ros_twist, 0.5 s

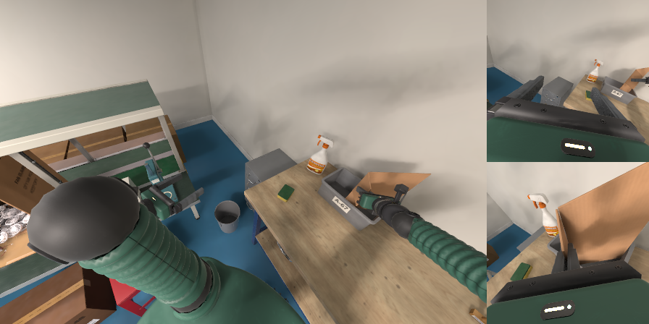R 728 -81 249, 75 38 -54, 45 -89 0, 3. L 246 441 344, 97 5 -23, 6 -100 4, 110. Base. Camera 95 53 834, 54 45 -72, 64 -77 0

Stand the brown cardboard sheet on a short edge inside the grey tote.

right_twist: {linear: {x: -0.014, y: -0.008, z: -0.087}, angular: {x: 0.00, y: 0.00, z: 0.00}}
right_gripper: {position: 0.000}
left_twist: {linear: {x: 0.000, y: -0.001, z: 0.000}, angular: {x: 0.00, y: 0.00, z: 0.00}}
left_gripper: {position: 0.110}
cmd_vel: {linear: {x: 0.000, y: 0.000}, angular: {z: 0.000}}
